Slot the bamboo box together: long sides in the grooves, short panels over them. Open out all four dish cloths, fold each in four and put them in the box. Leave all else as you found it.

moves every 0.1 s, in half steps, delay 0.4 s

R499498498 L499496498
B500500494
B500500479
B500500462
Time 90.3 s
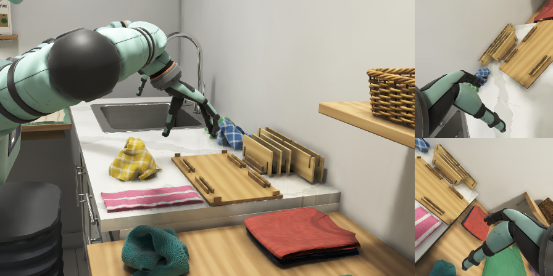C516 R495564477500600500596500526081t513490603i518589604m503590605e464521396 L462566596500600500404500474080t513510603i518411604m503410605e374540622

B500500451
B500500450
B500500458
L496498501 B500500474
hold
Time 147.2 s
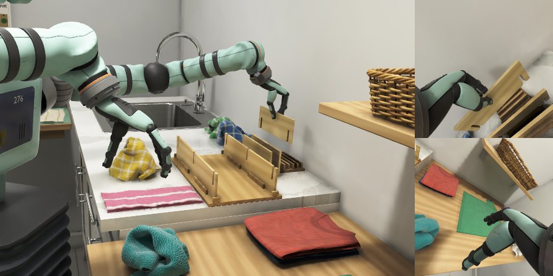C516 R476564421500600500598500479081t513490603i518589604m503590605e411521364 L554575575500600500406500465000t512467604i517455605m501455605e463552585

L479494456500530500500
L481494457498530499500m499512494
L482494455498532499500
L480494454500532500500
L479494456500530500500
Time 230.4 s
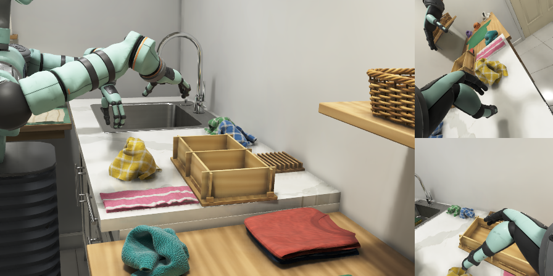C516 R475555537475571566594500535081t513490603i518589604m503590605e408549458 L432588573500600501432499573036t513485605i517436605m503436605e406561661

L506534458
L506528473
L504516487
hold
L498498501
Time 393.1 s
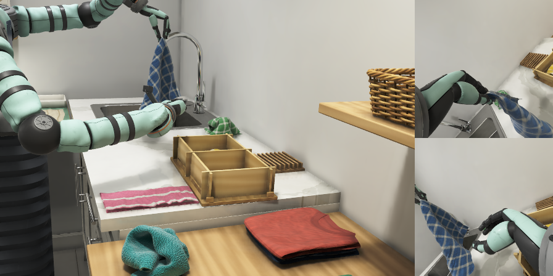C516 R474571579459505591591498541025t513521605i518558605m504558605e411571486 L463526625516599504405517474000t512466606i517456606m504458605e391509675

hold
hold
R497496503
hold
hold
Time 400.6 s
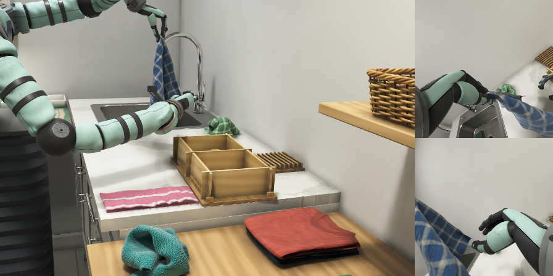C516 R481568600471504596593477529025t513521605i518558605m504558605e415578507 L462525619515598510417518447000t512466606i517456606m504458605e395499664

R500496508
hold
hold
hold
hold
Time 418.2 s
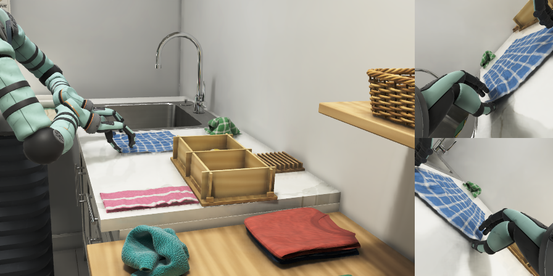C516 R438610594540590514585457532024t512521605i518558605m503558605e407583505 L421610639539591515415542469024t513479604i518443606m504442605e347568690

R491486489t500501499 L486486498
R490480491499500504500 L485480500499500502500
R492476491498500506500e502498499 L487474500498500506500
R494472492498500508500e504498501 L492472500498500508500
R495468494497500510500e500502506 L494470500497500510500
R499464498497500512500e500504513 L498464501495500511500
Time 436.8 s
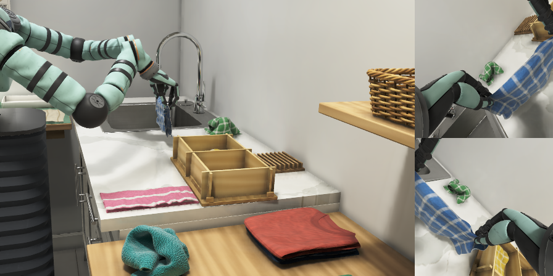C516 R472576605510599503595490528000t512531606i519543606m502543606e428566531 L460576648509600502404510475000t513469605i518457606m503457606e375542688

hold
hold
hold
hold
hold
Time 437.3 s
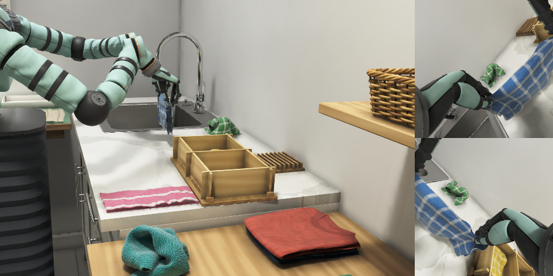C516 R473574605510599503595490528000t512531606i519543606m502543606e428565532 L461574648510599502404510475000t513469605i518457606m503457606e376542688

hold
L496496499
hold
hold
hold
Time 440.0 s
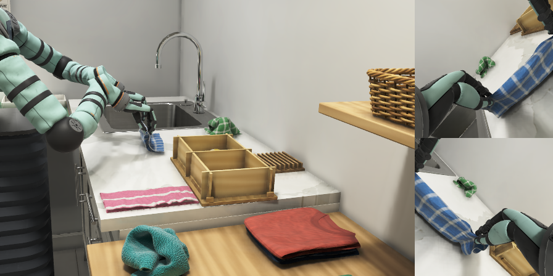C516 R454599600530595509591469527000t512531606i519543606m502543606e414580516 L442599643529595508408531476000t513469605i518457606m503457606e357562690

R475522493502500492500 L475522493502500492500
R481518492502500494500 L479518494502500494500
R485514494501500496500 L485514494501500496500
R488508497501500496500 L489510495501500496500
R490506497 L492504498
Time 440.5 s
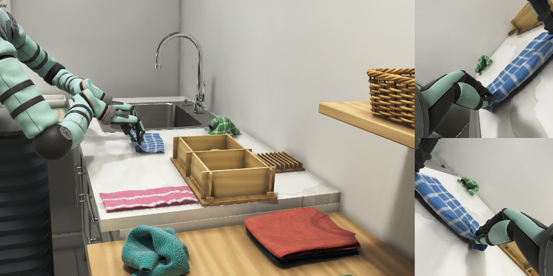C516 R446607598537592511589462526000t512531606i519543606m502543606e409584512 L434607641537593510410538477000t513469605i518457606m503457606e349568689

L494502498
hold
hold
hold
Rt502515495i498493497m501496497 Lt501489496i499506498m500502499
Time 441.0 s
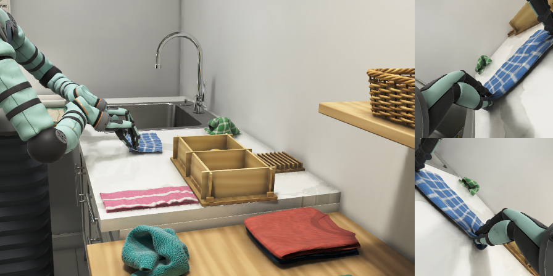C516 R444610597539591511588459526000t512531606i519543606m502543606e407585511 L432610640539591510411541477000t513469605i518457606m503457605e347570688

R499498498t501505498i499502500m501504499 Lt501497498i499497500m500495500
Rt501493499i499511500m501511499 Lt500507499i500488500m500488500
Rt501489498i500514499m501512499 Lt500511499i500485500m500486500
Rt501488499i500514499m500512500 Lt500511500i500486500m500488500
Ri500507499 Li500492499m500494500
Rt500497500i500502500
Rm500501500 Li500500499
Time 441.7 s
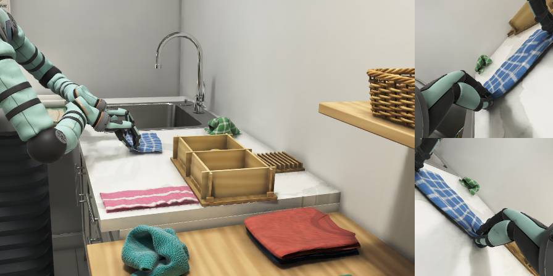C516 R444610597539591511588459526007t512529605i518549606m503549605e407585511 L432610641539591510411540477008t513472604i518452606m503450605e347570688

hold
hold
Lt500502500
Rt500499500
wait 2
Lt500502501
L496498499
hold
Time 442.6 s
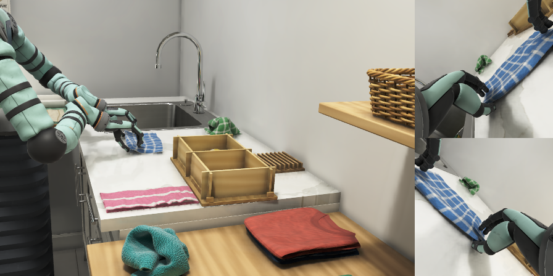C516 R444610597539591511588459526026t513520604i518558605m503559605e407585511 L432610640539591510411540477025t513480604i518442605m503442605e347570688

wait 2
Rt499499501 Lt499503500
Lt499504500
hold
Rt499498500
R496498499 L498496499e505494504
R495494496 L496494499
R493490496 L492490498t499503501
R491488495t501500500 L490488497t500501501
R491484495 L490484499t500498500
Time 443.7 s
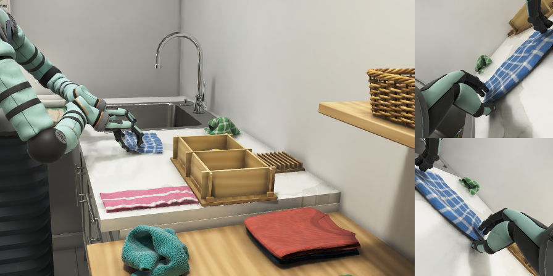C516 R444610597539591511588459526026t512520605i518558605m503559605e406585511 L431610641539592510411540477026t513480604i518442605m503442605e347569689

R493478494499500504500 L492478500499500504500
R493474494498500508500t500501500 L492474500498500508500
R495470494497500510500e502500507 L494470500497500510500
R497472497497498512500e507496506 L495468503499500512500
R500474500497494512500 L496470507499502510500
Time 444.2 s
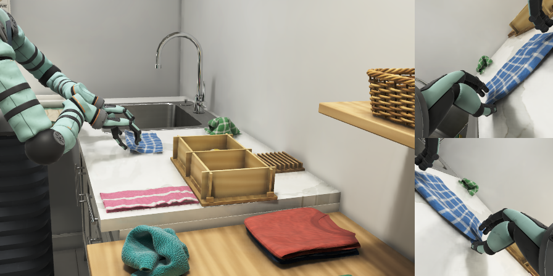C516 R442606596538592511588461526027t513519605i518558605m503559605e405586510 L429606641538592510411539477027t512481605i518442605m503442605e346569690

R503476505495486509500 L497472512498506508500
R503480509494478507500 L499474516498508506500
R504484514494474507500 L501474519499508504500
R508484515496472507500 L498476520499508504500
R508486515496470507500e545462490 L498476520499508504500
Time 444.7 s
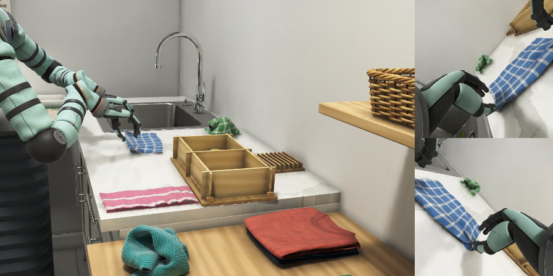C516 R441600596528596509590470533026t513520605i518558605m503559605e408584511 L428599642529595507407530478027t512481605i518442605m503442605e347563693

R506486514496470507500e544460492 L501476519501510504500
R506484514494472507500e539462495 L501476519501510504500
R508484517494472507500e536462498 L500474521499508504500
R508486517496470507500e534462499 L498474520499508504500
R506486514496472507500e532464499 L498476520499510502500
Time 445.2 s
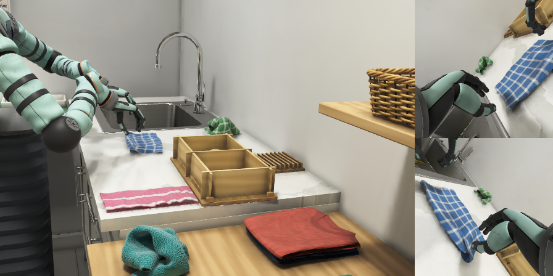C516 R443596600519598511579478557026t513520605i518558605m503559605e418575509 L428593648526596504405526486027t512481605i518442605m503442605e346554700

R506486514496472507500 L500476521499510504500
R506486516494472507500 L500476521499508504500
R506486514496474505500 L499478516499508504500
R505488510496480505500 L499482512499506502500
R503492505497488503500 L498488508e498478506
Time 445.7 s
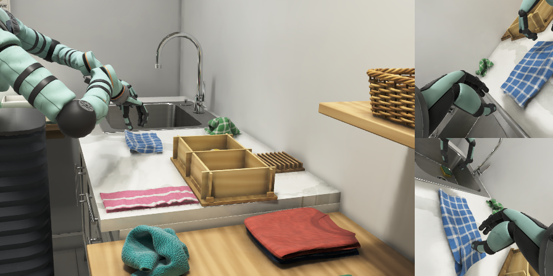C516 R445593605510599509562487577026t513520605i518558605m503559605e427565509 L429587654523597501403523495027t512481605i518442605m503442605e343543705

L498494501502502501500e503484503
Le502498501
hold
hold
R498500501500494500500t500495500i500506500m500505500
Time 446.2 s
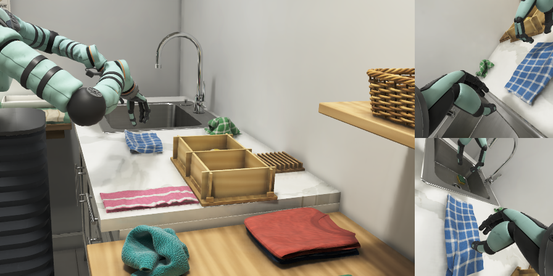C516 R447591608505600507549492587026t513520605i518558605m503559605e431560511 L429584657521598501402521499027t512481605i518442605m503442605e342537707

R498504506500486500500t500489500i500511500m500511500
R499506510498480499500
R500510513498474499500
R500512515498472501500
R500512515498472501500
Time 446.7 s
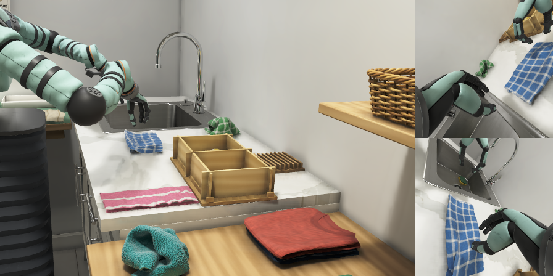C516 R447592608504600507545492589036t513516605i518564605m503564605e432560511 L429584657521598501402521500027t512481605i518442605m503442605e342537707

R500510515498470499500
R500510513498470499500
R500510513498472501500
R500512515496472501500
R500512515496472499500
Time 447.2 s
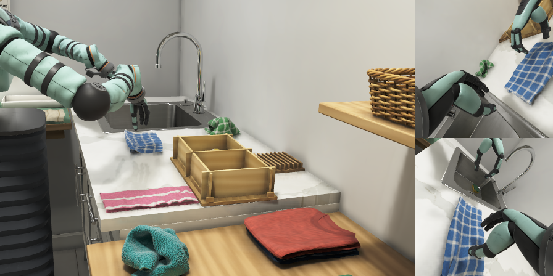C516 R447596613502600505520494598048t513509605i518569605m503570605e434557515 L429584657521598501402521500027t512481605i518442605m503442605e342537707

R500510515498472499500
R500510515498472499500
R500512513498472499500
R499514510498476501500
R498516508498484499500
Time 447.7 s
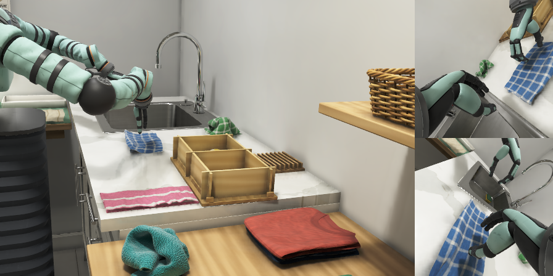C516 R448600617501600503492497600048t513509605i518569605m503570605e435555522 L429584657521598501402521499027t512481605i518442605m503442605e342537707

R499520502498492499500
R499524498
R499522498 L499496498
R499516498
R499512498
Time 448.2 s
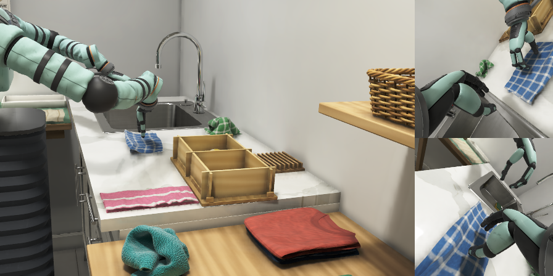C516 R448605620500600500474500597048t513509605i518569605m503570605e434556529 L429584657521598501402521499027t512481605i518442605m503442605e342537707

R499510498
R499506498
R499504498
hold
hold
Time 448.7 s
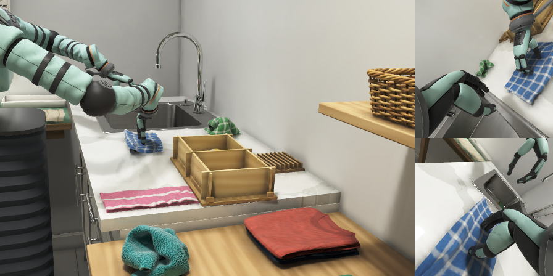C516 R448611620500600500474500597048t513509605i518569605m503570605e433559530 L429584657521598501402521499027t512481605i518442605m503442605e342537707

Rt500504500i500497500m500497500
Rt500506500i500495500m500495500
Ri500495500
Rt500505500i500495500m500495500
Rt500504500i500495500m500495500
Rt500505500i500495500m500495500
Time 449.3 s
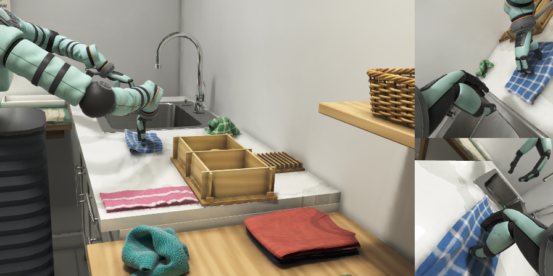C516 R448611620500600500474500597043t513511605i518567605m503567605e433559530 L429584657521598501402521499027t512481605i518442605m503442605e342537707

Rt500505500i500495500m500495500
Rt500505500i500495500m500495500
Rt500506500i500495500m500495500
Rt500506500i500495500m500495500
Rt500506499i500495500m500495500
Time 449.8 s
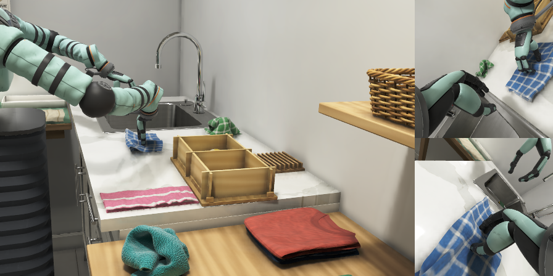C516 R448611620500600500474500597030t513517605i518559605m503560605e433559530 L429584657521598501402521500027t512481605i518442605m503442605e342537707

Rt500506499i500495500m500495500
Rt500506500i500495500m500495500
Ri500494500m500495500
Rt500505500i500494500m500495500
Rt500506500i500494500m500494500
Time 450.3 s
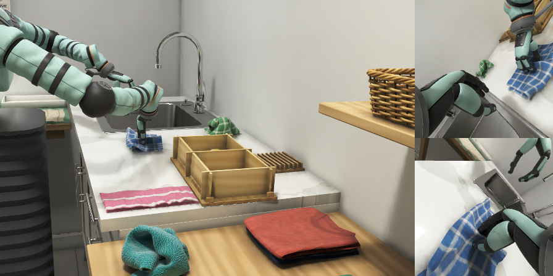C516 R448611620500600500474500597016t513524604i518552605m503553605e433559530 L429584657521598501402521499027t512481605i518442605m503442605e342537707

Rt500507499i500493499m500494499
Rt500507499i500493498m500494499
Rt500508499i499493498m500494499
Rt500503499m500494499
Rt500505498i499498499m500498499
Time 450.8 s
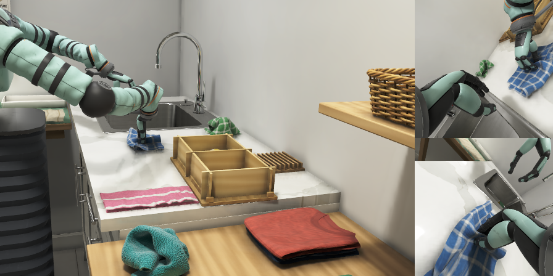C516 R448611620500600500474500597004t513529605i518545606m503546606e433559530 L429584657521598501402521499027t512481605i518442605m503442605e342537707

Rt501511497i499494498m501496498
Rt501516495i499493497m501496497
Ri499493497
Rm500495498
hold
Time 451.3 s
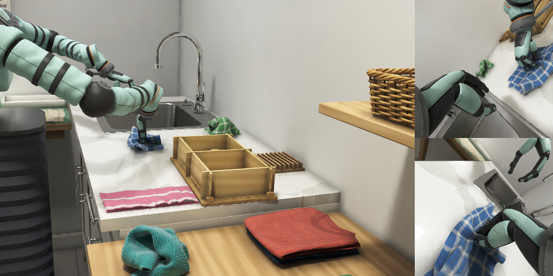C516 R448611620500600500474500597001t512529605i518542605m503543606e433559530 L429584657521598501402521499027t512481605i518442605m503442605e342537707

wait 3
Rt501512496i500495498m500498498
Rt501498499i501508501m500510500
Rt500483500i500520501m500523501
Rt500477500i500528500m501524500
Rt500478499i499525498m501519499
Rt500488499i499518497m501515498
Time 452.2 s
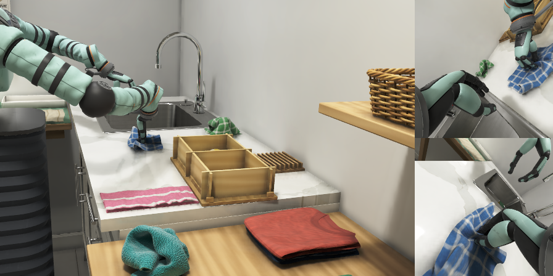C516 R448611620500600500474500597001t512530605i518544606m503544606e433559530 L429584657521598501402521499027t512481605i518442605m503442605e342537707

Rt500496499i499511497m501510498
Ri500501500m500507499
Ri501495501m500499500
Rm499496501
Rt500505500i500496501m500499501
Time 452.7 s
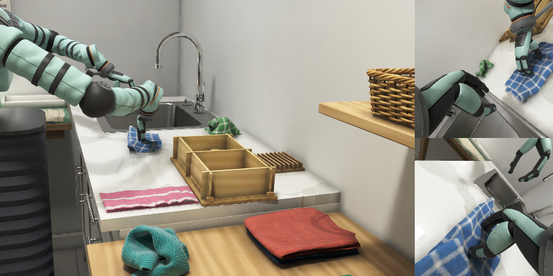C516 R448612620500600500474500597053t513508604i517575604m504572605e433559530 L429584657521598501402521499027t512481605i518442605m503442605e342537707

Rt501510500i500495501m500499501
Rt501510500i500495500m500499500
Rt500506500
Ri500497500m500498500
Rm500498500
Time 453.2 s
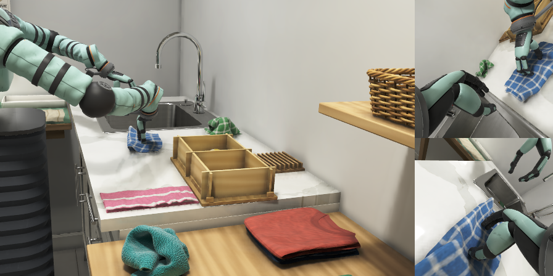C516 R448612620500600500474500597050t513510604i518571605m504573605e433559530 L429584657521598501402521499027t512481605i518442605m503442605e342537707

Rm500498500
Rm500498500
hold
Rt500499500
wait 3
R499500498
